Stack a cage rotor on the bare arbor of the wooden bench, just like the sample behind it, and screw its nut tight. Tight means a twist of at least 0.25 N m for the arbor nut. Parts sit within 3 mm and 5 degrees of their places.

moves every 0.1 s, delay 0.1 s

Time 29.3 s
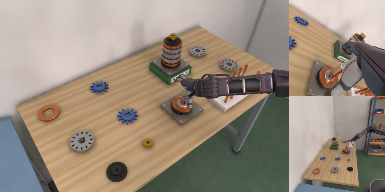C546 R536675420487598514464483592081t513469589i518610590m504610591r489611587l474604571e612616373

R490521483494478499500
R490527483494479498500e494507501
R490535484494479498500e489509501
R490543485495481497500
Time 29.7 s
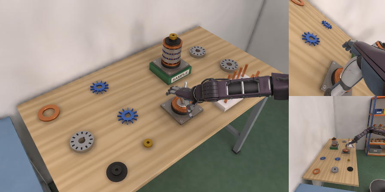C546 R532685413488599502438491578081t513469589i518610590m504610591r489611587l474604571e612619373

R491548486496482497500
R493542489497486498500
R495530492498490499500
R498516495
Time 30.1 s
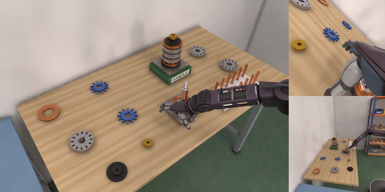C546 R529702409491599494422497563081t513469589i518610590m504610591r489611587l474604571e606626373

R500506497
R500500498500500500500
hold
hold
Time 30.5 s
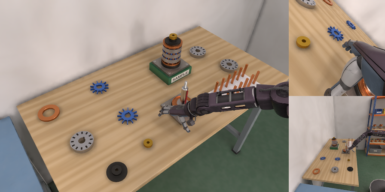C546 R529705408492599493421498561081t513469589i518610590m504610591r489611587l474604571e604629373

hold
B502499503
B508498513
B518496528
B527495544
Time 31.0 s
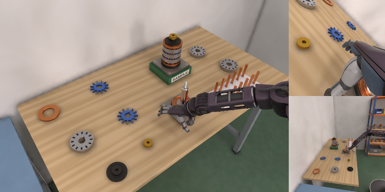C546 R527704408492599493420498560081t513469589i518610590m504610591r489611587l474604571e602629374

B535494556
B542493567
B546492573
B547492576
